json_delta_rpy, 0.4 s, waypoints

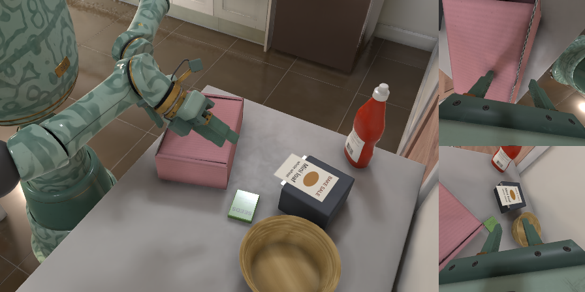R 563 -135 202, 78 1 -63, 58 -39 71, 44. L 401 13 80, 37 -1 -93, -93 1 -37, 75. Base. Camera 662 -670 781, -14 66 -74, 98 21 0

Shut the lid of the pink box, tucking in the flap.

{"right": {"position": {"x": 28.9, "y": 16.0, "z": 7.3}, "rotation": {"roll": -14.0, "pitch": 6.5, "yaw": 3.2}, "grip": 0.47}, "left": {"position": {"x": -1.5, "y": 2.0, "z": 13.9}, "rotation": {"roll": 0.0, "pitch": 0.6, "yaw": 0.0}, "grip": 0.68}, "base": {"forward": -0.1, "left": -0.1, "turn_left": 0.0}}
